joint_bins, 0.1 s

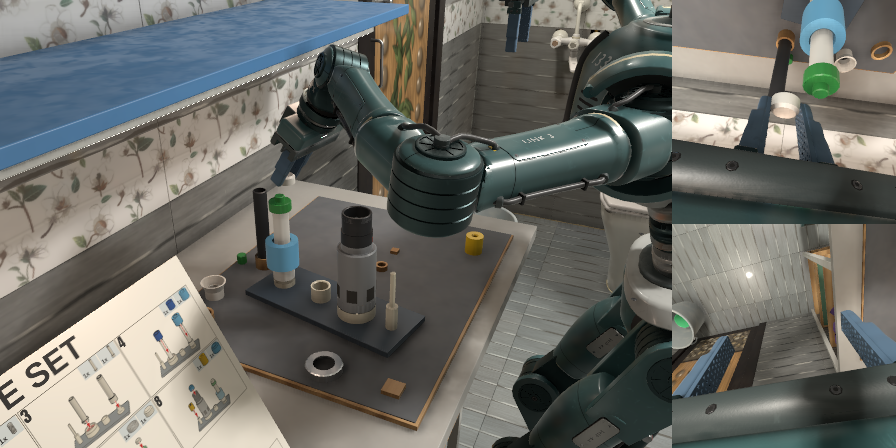R joints 138 70 -100 120 -57 111 -125, 309 -298 1191, 0 0 -100, 0 100 0, 110. L joints 89 58 -80 108 -109 74 -137, 545 251 1059, 53 -9 -85, 15 99 0, 27. Torso joints 413. Base. Camera 67 1016 1427, 40 -79 -46, -89 -45 -1

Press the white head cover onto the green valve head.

128 128 128 128 128 128 128 255 127 133 129 128 130 127 124 41 128 128 128 128
